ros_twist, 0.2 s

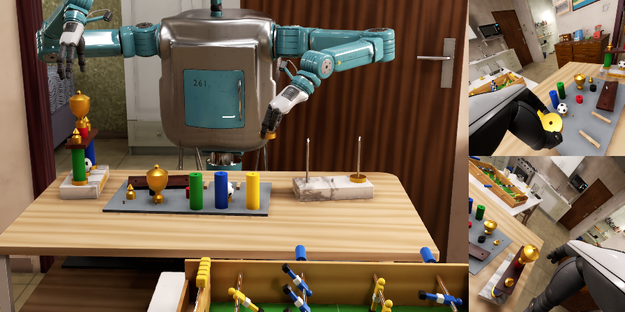R 462 -329 316, 0 0 -100, 100 0 0, 96, tips 15 -12 123, 21 106 124, 4 106 125. L 521 228 176, -12 -40 -91, -96 28 1, 24, tips 15 -18 124, 15 -69 125, 6 -45 63. Base. Camera 2275 473 617, -94 -18 -27, -19 98 -1

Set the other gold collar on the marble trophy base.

right_twist: {linear: {x: 0.000, y: 0.000, z: 0.000}, angular: {x: 0.00, y: 0.00, z: 0.00}}
right_gripper: {position: 0.096}
right_thumb: {thumb_x: 0.000, thumb_y: 0.000, thumb_z: 0.000}
right_index: {index_x: 0.000, index_y: 0.000, index_z: 0.000}
right_middle: {middle_x: 0.000, middle_y: 0.000, middle_z: 0.000}
left_twist: {linear: {x: -0.013, y: 0.161, z: 0.067}, angular: {x: 0.00, y: -0.01, z: -1.02}}
left_gripper: {position: 0.009}
left_thumb: {thumb_x: 0.000, thumb_y: 0.000, thumb_z: 0.000}
left_index: {index_x: 0.000, index_y: 0.000, index_z: 0.000}
left_middle: {middle_x: 0.000, middle_y: 0.000, middle_z: 0.000}
cmd_vel: {linear: {x: 0.000, y: 0.000}, angular: {z: 0.00}}
